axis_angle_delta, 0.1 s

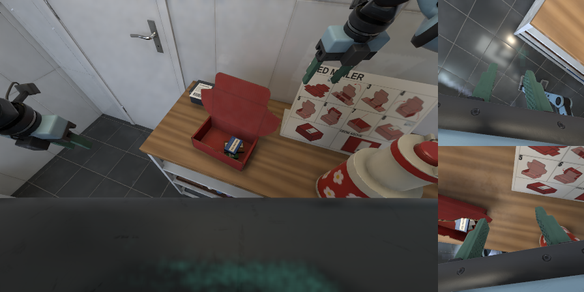R 535 -285 313, 21 -2 -98, 1 -100 2, 70. L 384 405 203, 21 0 -98, 1 -100 1, 40. Base. Head 0 57. Camera 155 0 554, 54 0 -84, 0 -100 0

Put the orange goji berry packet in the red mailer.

right position: 0.0 0.0 0.0; rotation: -0.71 -0.40 -0.58 0.1
left position: 0.0 0.0 0.0
base: 0.0 -0.2 -0.2
